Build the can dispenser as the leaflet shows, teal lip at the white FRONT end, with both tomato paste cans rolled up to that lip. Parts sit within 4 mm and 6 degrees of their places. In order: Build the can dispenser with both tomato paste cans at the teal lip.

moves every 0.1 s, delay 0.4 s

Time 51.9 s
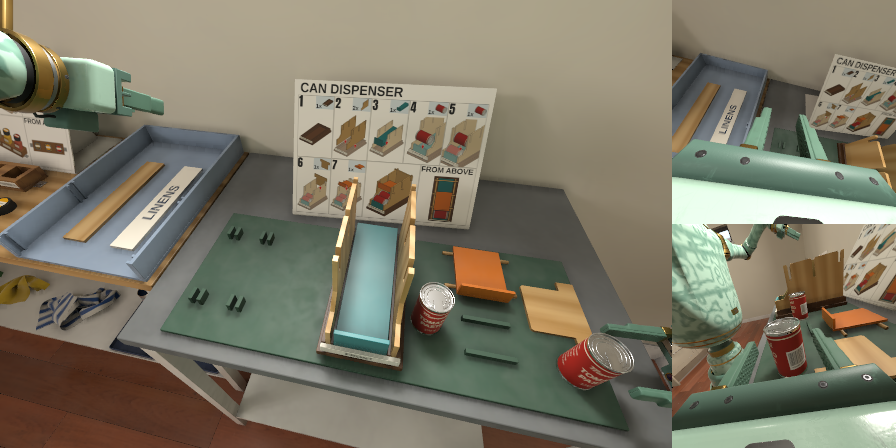C546 R600610286402504518518500598076e632569220 L435550356517557580598500479036e368538272

R497500500
hold
hold
R500500499500500500460
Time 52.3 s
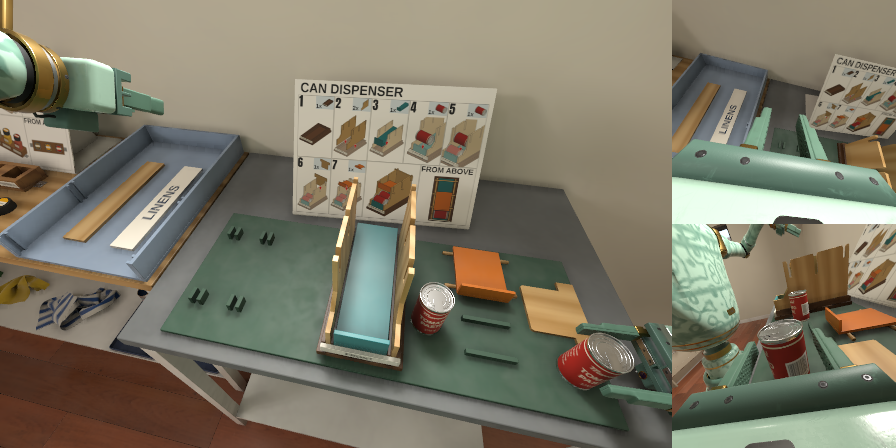C546 R593612287402504518518500598076e632570219 L435550356517557580598500479036e368538272

R500500499500500500460
R500500500500500500460
R500500500500500500490
R500500500500500500490
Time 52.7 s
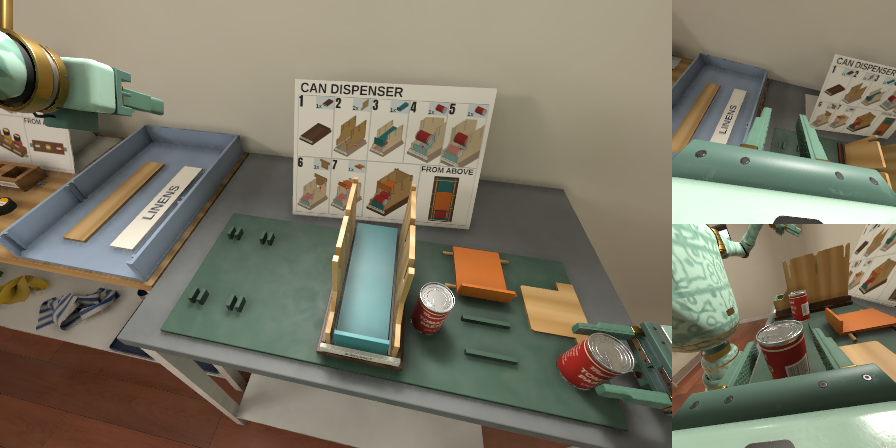C546 R592612287402504518518500598074e632570219 L435550356517557580598500479036e368538272

R500500500500500500490
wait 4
R500489500
R498477500500500499500
R489469503499500495500
R477467506498500490500
R467467509497500484500
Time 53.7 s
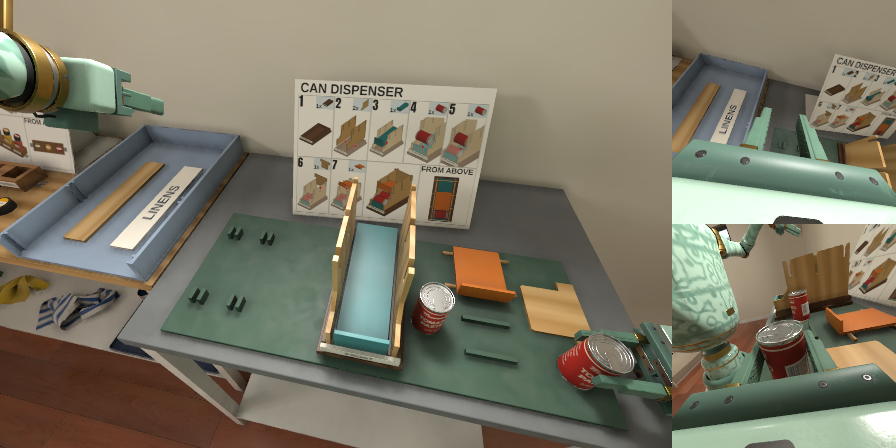C546 R592612287402504518518500598053e632570219 L435550356517557580598500479036e368538272

R461468511497501480500
R461472511497501480500
R463474511497501482500
R464477510497500483500
